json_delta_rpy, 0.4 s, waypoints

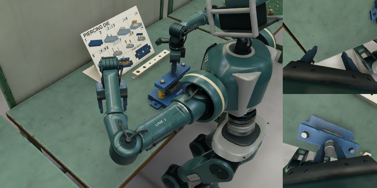R 339 -63 980, 0 0 -100, 55 -83 0, 31. L 330 361 1036, 0 1 -100, -64 -76 -1, 80. Base. Camera -256 884 1834, 47 -56 -68, -76 -65 0

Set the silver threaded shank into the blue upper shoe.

{"right": {"position": {"x": -0.9, "y": 0.8, "z": 0.1}, "rotation": {"roll": 0.0, "pitch": 0.0, "yaw": -56.2}, "grip": 0.21}, "left": {"position": {"x": 0.2, "y": -0.2, "z": 0.8}, "rotation": {"roll": -0.1, "pitch": 0.3, "yaw": -0.1}}, "base": {"forward": -0.6, "left": -0.1, "turn_left": 0.0}}
